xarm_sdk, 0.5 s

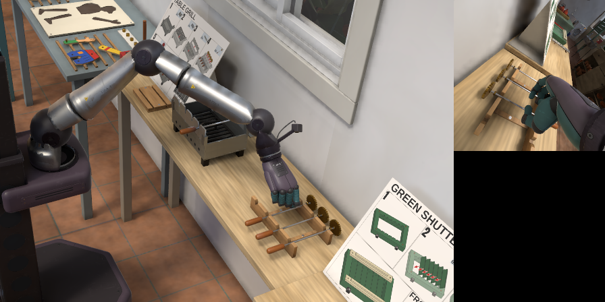R 564 -468 67, 12 0 -99, -1 -100 0, 7, tips 18 31 106, 18 63 108, 6 44 74, -10 40 66, -22 39 59. Base. Camera -275 -1458 1171, 43 68 -59, 87 -48 8
arm.set_servo_cartesian([564.0, -467.7, 67.1, -179.9, -7.0, -0.3])
arm.set_gripper_position(62)
arm.move_thumb(17.5, 31.4, 106.1)
arm.move_index(18.1, 63.1, 108.1)
arm.move_middle(6.5, 43.7, 74.0)
arm.move_ring(-10.3, 39.9, 65.7)
arm.move_little(-21.8, 39.0, 59.2)
base.move(0.0, 0.0, 0.0)

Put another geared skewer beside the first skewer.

arm.set_servo_cartesian([564.2, -466.3, 56.3, -179.9, -7.0, -0.3])
arm.set_gripper_position(60)
arm.move_thumb(17.6, 31.2, 106.1)
arm.move_index(18.2, 62.4, 107.9)
arm.move_middle(6.5, 43.8, 73.2)
arm.move_ring(-10.4, 39.9, 65.7)
arm.move_little(-21.6, 39.0, 59.2)
base.move(0.1, 0.0, 0.0)
